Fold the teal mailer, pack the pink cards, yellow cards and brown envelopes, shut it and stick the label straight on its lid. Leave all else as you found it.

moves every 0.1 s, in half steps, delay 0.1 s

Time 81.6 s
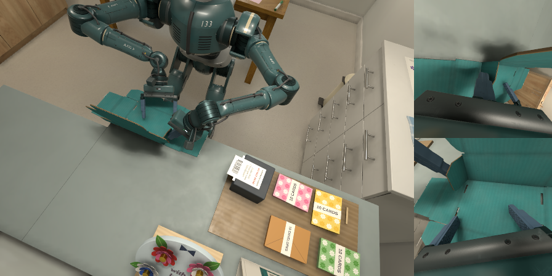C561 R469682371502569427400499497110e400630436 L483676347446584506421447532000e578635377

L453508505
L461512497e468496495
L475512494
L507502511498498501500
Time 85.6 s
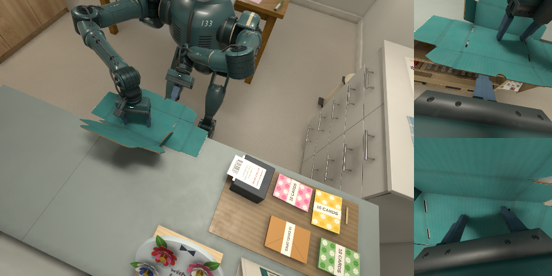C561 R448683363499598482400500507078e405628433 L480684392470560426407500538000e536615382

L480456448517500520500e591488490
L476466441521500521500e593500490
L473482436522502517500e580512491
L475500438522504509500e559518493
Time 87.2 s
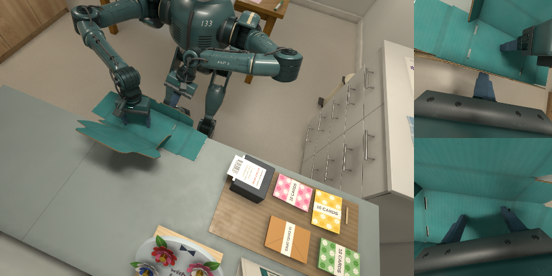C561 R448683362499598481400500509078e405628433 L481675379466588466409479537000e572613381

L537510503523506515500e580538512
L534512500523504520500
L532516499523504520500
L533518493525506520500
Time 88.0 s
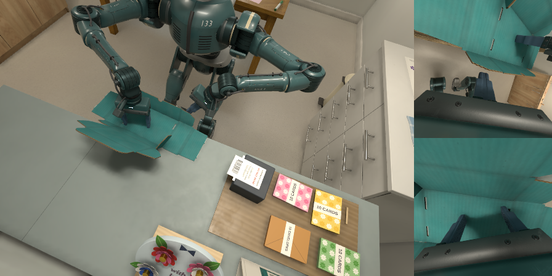C561 R448683362499598481400500509078e405628433 L499681378441580504424443531000e604631390

L510506467521510521500
L494494458516508517500
L476478453
L460472461e455486468
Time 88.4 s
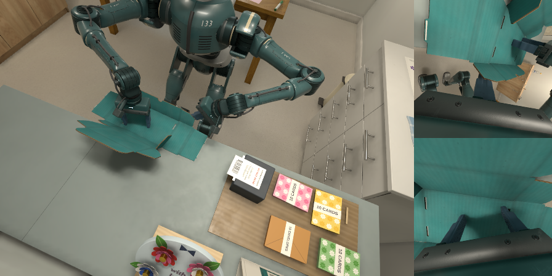C561 R448683362499598481400500509078e405628433 L500680371431570518435429527000e607638392

L447474474500500500500e450480466
L440482490e452480471
L440492505
L447500515
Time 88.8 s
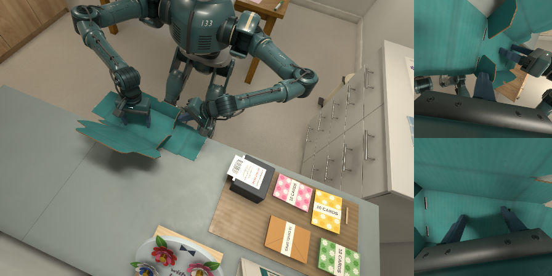C561 R448683362499598481400500509078e405627433 L489676367431571518434429527000e598634385

L455504524
L469512528
L478514525
L505502504
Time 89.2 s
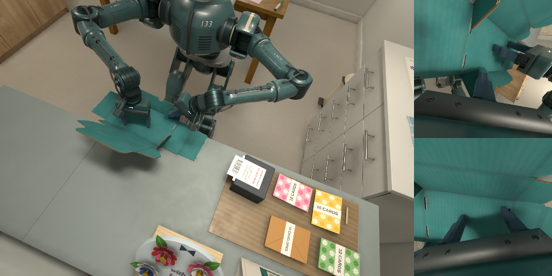C561 R448683362499598481400500509078e405628433 L481676372431570518435429527000e591633382

L543484469
L573482451
L588500464e559510534
L573508480
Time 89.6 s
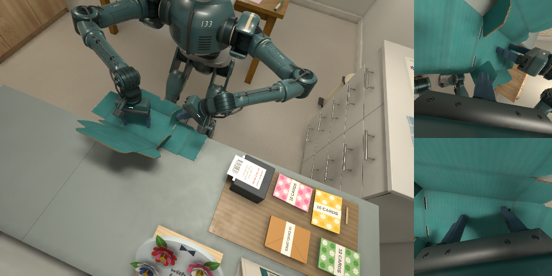C561 R448683362499598481400500509078e405628433 L491674367431570518435429527000e597634385

L536506492
hold
hold
hold
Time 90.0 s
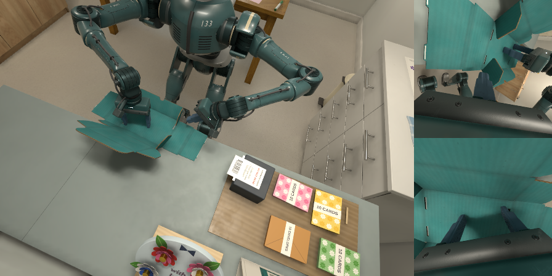C561 R448683362499598481400500509078e405628433 L499675366431570518435429527000e604635389

hold
R503532509504494501500
R504532514504492501500
R507532517504490501500
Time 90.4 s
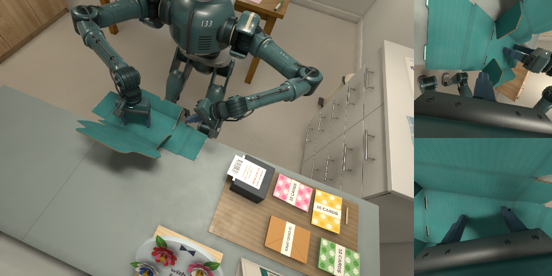C561 R448683362499598481400500508078e404628433 L499675366431570518435429527000e604635389

R508532521506490502500
R508532521506492500500
R509532519506492500500
R506532514
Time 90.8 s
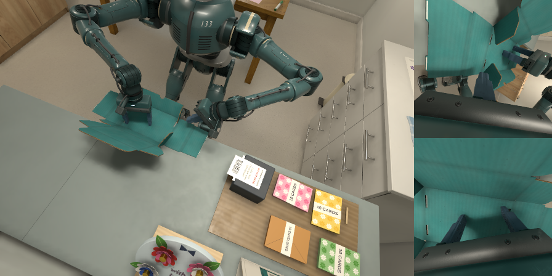C561 R449683364500598480400501504078e403628434 L499675365431570518435429527000e604635389

hold
R505532512
hold
L507502496
L543508482499500502500
L581514468497498503500
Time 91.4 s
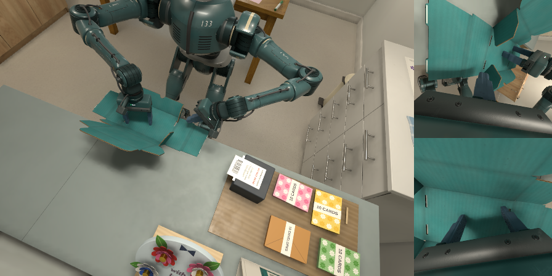C561 R450683365500598480400500502078e403628434 L499675365431570518435429527000e604635389

L594524464499498504500
L588534464501500504500
L570548469
L551556476499500502500
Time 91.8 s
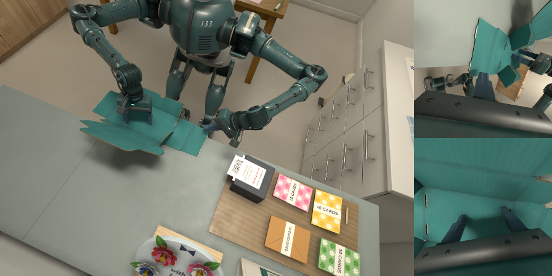C561 R450683365500598480400500502078e403628434 L518680358429568517437427527000e614640398

L522554488e505508504
L494544498e495504494
L469524512e491500489
L457500516
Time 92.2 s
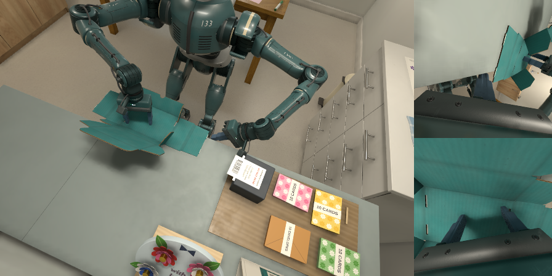C561 R450683365500598480400500502078e403628434 L524690356428568517438427527000e615642399

L461468511498498499500
L474432503494494498500
L469416505490494491500
L456414508485494481500
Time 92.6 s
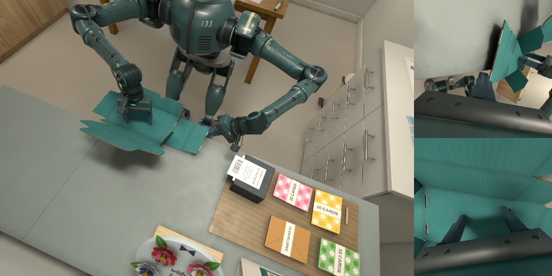C561 R450683365500598480400500502078e403628434 L517684358429569513436428528000e614640398

L441424516482494476500e458448466
L432436525481494473500e444436462
L428452531481494473500
L426470532481494473500
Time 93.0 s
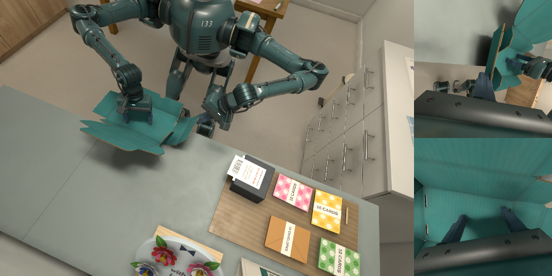C561 R450683365500598480400500502078e403628434 L505667361441581501424444533000e606630392

L429490529481496473500
L436498525481498473500
L448504520486498477500
L463506518491498481500
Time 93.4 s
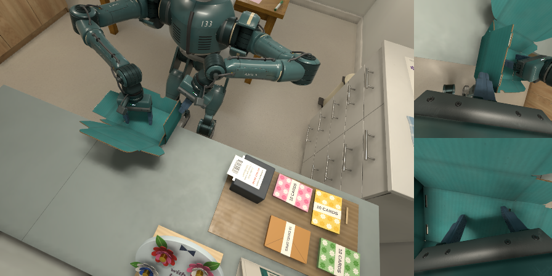C561 R450683365500598480400500502078e403628434 L490663368459590486414466537000e587617384

L495502536494500486500
R502528509 L523496555497504491500e509476513
R498506501506506502500 L530492559499514489500
R490480497504514499460 L518494551499526481540
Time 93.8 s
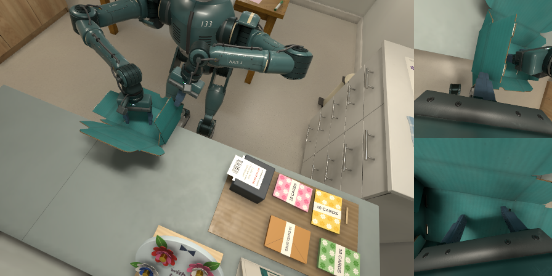C561 R450683365500598480400500502078e403628434 L487663374469593481410478538000e581611384

R484442512499512498460e488468519 L485498521497534476540
R482414538496506493460e466456542 L455500484493536475540
R475420563494506484460 L439508452494536473537
R468440580494510473460 L438516429495532475500
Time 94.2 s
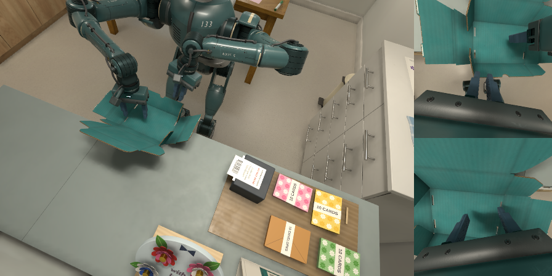C561 R447672369501598481400503509059e400622438 L486662380481597484419494559020e572607383

R462460593493518462460 L442526416498528480500
R459476602492524456460 L451534414498524487500e428526489
R457498615494526452500 L462550432499518498500e455532489
R462516618496524451500 L472564454503512505500e479544485
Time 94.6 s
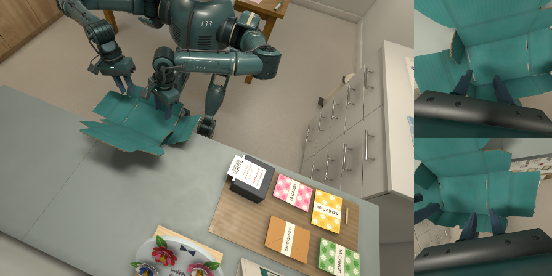C561 R439662389523593473406529520023e382625462 L474667363493599485434506575048e553611380

R475530597498518458500 L481566471505508510500e494544486
R490542568498512466500 L487562481505504510500
R514560536497506476500 L495546490
R534568512496502484500 L499528498
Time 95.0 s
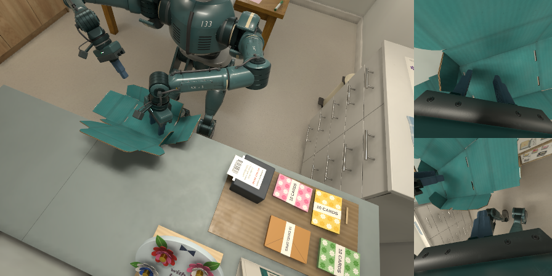C561 R433668409547581465424557531000e373637494 L469681356487599489440501580048e550620377

R529548502 L501518498
L501516498
L500514500
L500518500
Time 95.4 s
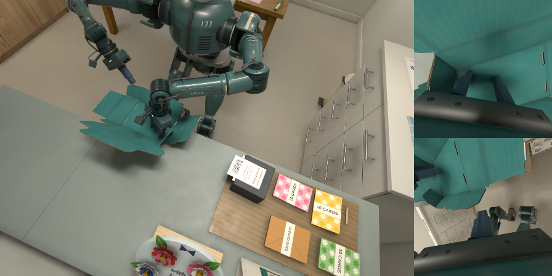C561 R438678411552577463428563530000e373640497 L469685356486598489439500580048e550623376

L500524500
L500528500
hold
hold
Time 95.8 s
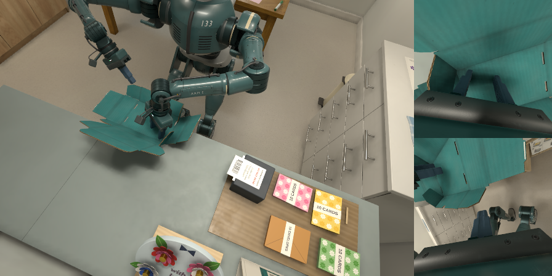C561 R438678411552577463428563530000e373640497 L469685356486598489439500580048e550623376

hold
R499502498
R497504495
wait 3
R495508461500496487500
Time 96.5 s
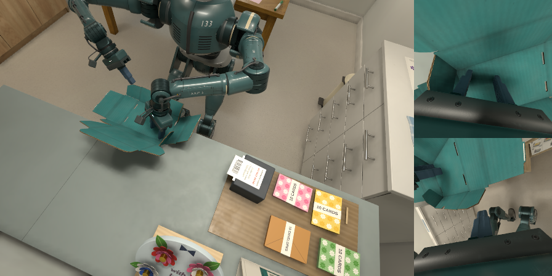C561 R438678411552577463428563530000e373640496 L469685356486598489439500580048e550623376

R491510426499492477500e500508444
R490496422501494482500e500502437
R494476436e507492442
R511470443e506490445
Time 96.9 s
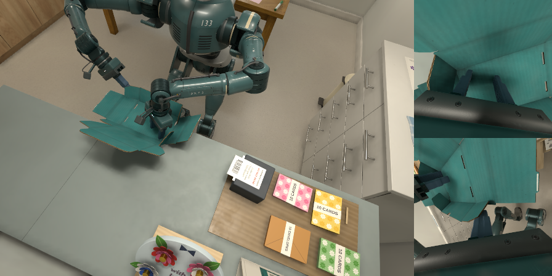C561 R436678399561571465434570527000e374641487 L469685356486598489439500580048e550623376

R526474447e512486441
R540486458
R547496468
R548502479
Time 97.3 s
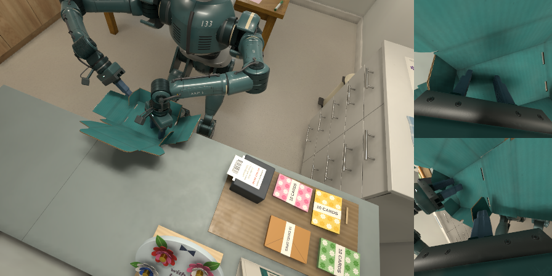C561 R441673389562571465435570528000e376639475 L469685356486598489439500580048e550623376

R544510492
R535514500
R520512504
R474494505
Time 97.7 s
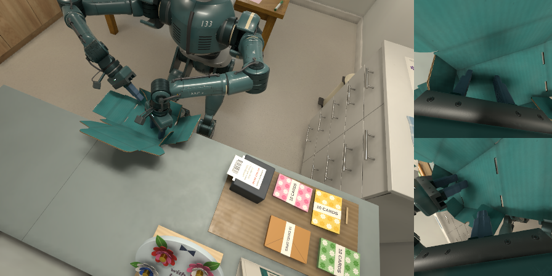C561 R451674386562571465435571527000e377639469 L469685356486598489439500580048e550623376

R428480510499500502500
R404486519502500509500
R403498523506502516500e490486547
R420494497504504520500
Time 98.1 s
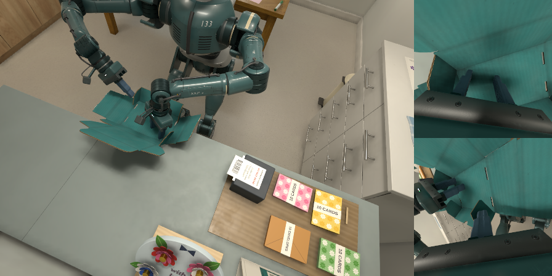C561 R439672389559572465433569528000e375639476 L469685356486598489439500580048e550623376

R436484462504504520500
R449478428504502516500
R456480411503502511500
R457490406
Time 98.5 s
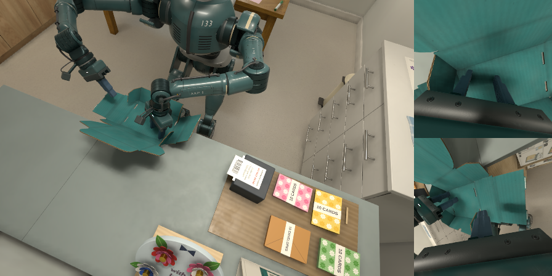C561 R425669385549580466426559531000e377635472 L469685356486598489439500580048e550623376

R459500406499500502500e533490426
R468512413
R478520420
R494542436501500502500
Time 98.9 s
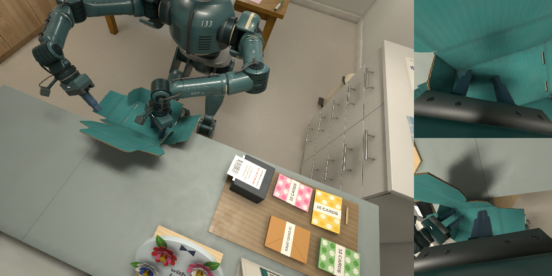C561 R416667364546582466424556532000e384633456 L469685356486598489439500580048e550623376

R508560452501502504500
R516556482501502504500
R517540512501500504500
R520520539
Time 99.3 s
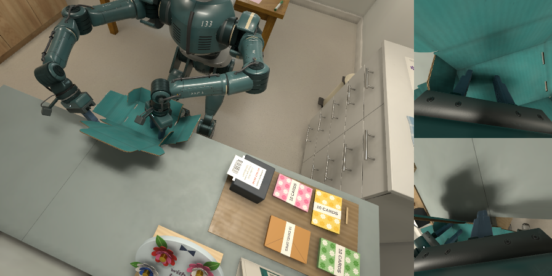C561 R417677355544583467422554533000e389637447 L469685356486598489439500580048e550623376

R523506555
R529490550e475486541
R534482539502500501500e484482531
R545474524e496478513
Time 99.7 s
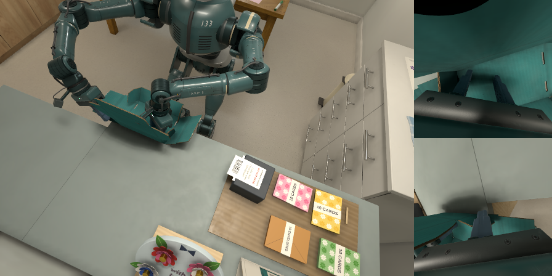C561 R421678363543584466422553532000e383637456 L469685356486598489439500580048e550623376

R555474512
R557482496
R555494483
R545506476
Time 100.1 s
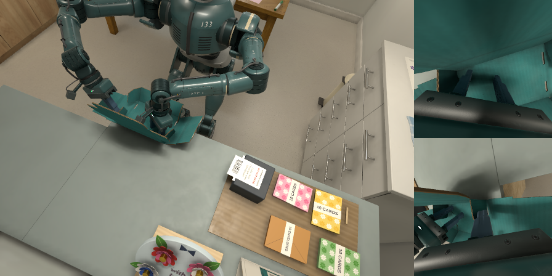C561 R433672368543584466422553533000e384633456 L469685356486598489439500580048e550623376

R536512471
R524514470
R511512478
R476496511
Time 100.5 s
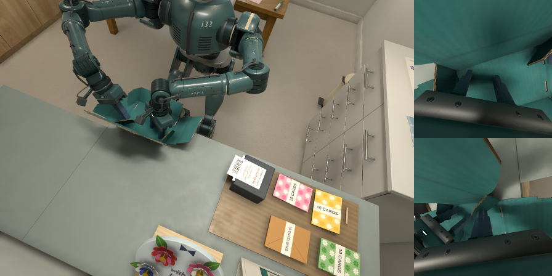C561 R441674363543584467422553533000e388633449 L469685356486598489439500580048e550623376

R444480542
R432482546499500496500e463496562
R439498536500498492500
R448508526500498487500
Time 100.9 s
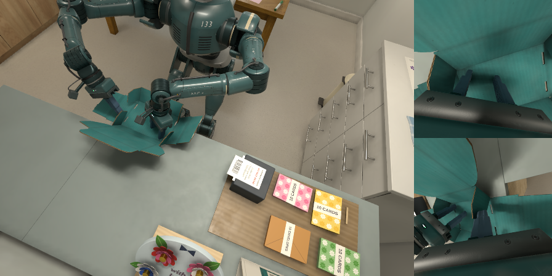C561 R432671369544583466422554532000e383633457 L469685356486598489439500580048e550623376

R457510518499496483500
R472508508
R492504500499500496500
hold
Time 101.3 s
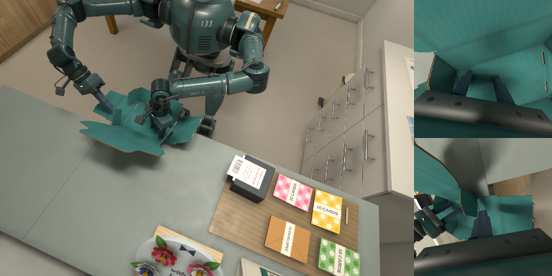C561 R423672373552579467427561530000e379637464 L469685356486598489439500580048e550623376

hold
R499506544498500493500
R497508587494500486500
R486508596492502485500
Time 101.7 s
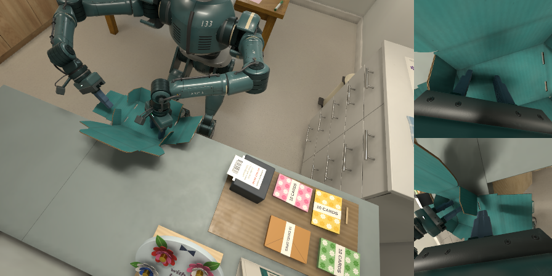C561 R423673377554577466429563530000e378638469 L469685356486598489439500580048e550623376

R477512583493502488500
R464520564497500491500
R452528548498500491500
R439546536e500508550
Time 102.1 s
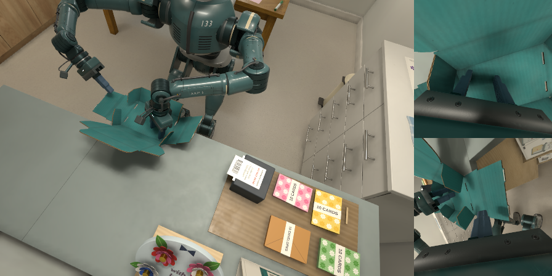C561 R418675396560570461435571527000e373642490 L469685356486598489439500580048e550623376

R436560527499498496500e501506532
R463560512
R499550498
R527528485
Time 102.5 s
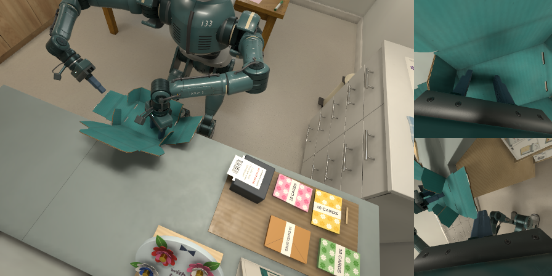C561 R407686402563567460437574525000e373644498 L469685356486598489439500580048e550623376

R541502481502502501500
R530464482499504504500
R518432482498506508500
R521418477501506517500
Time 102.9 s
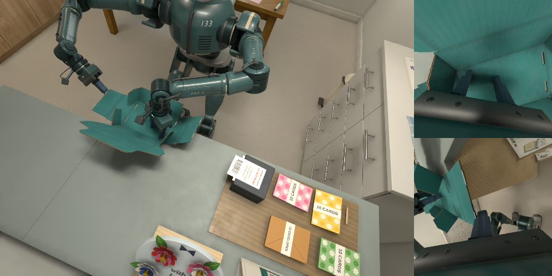C561 R413686399561568460437573526000e373644495 L469685356486598489439500580048e550623376

R534418471503506524500
R550426467503506530500e505454441
R562438467505506533500e510450426
R571454467507506533500e517448415
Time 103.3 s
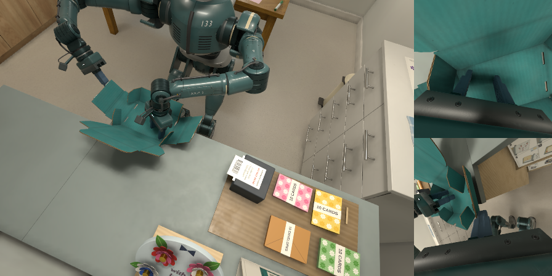C561 R421668394547577458427561530000e374637487 L469685356486598489439500580048e550623376

R575474466507504533500
R566492468505504533500
R559498472503504530500
R551506478506502527500
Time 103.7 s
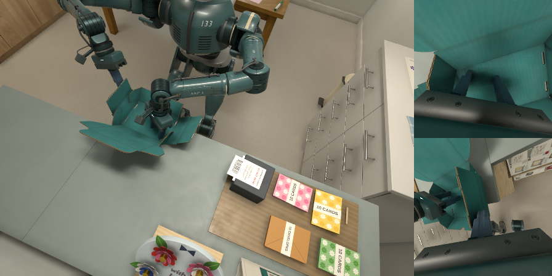C561 R436661387525588460415540535000e379626468 L469685356486598489439500580048e550623376

R534508485506500521500
R485502514496500499500
R439500542489500476500
R409516552484500464500e440560645
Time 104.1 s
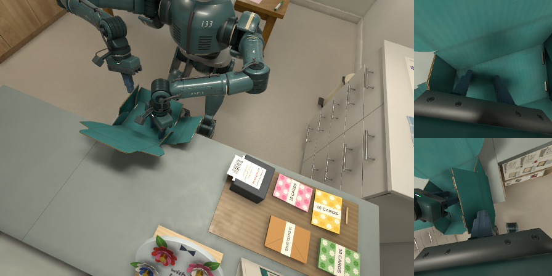C561 R442661386513591461412528537000e383622461 L469685356485598489439500580048e550623376

R404538542482502463500 L500524500
R410560521480504469500 L501504502
R420570501480506477500 L502478507501504496500
R445546488484508489500 L511436514497518489500e495462511
